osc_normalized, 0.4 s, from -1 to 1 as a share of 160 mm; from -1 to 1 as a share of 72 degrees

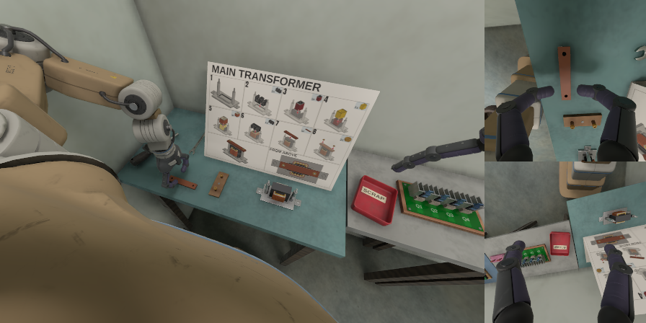R 381 -168 1227, 0 0 -100, 0 100 0, 126, tips 0 -74 146, 0 74 147. L 222 400 946, 0 0 -100, 97 22 0, 33, tips 0 25 130, 0 -24 131. Base. Head 34 55. Camera 76 42 1496, 48 32 -82, 55 -83 0

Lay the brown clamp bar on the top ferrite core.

[0.000, 0.000, 0.000, 0.000, 0.000, 0.000, -1.00, 0.000, 0.000, 0.000, 0.000, 0.000, 0.000, 0.002, 0.003, -0.212, 0.000, 0.000, 0.000, 0.48, 0.000, 0.000, 0.000, 0.000, 0.000, 0.000, 0.000, 0.000, 0.000, 0.000, 0.000]
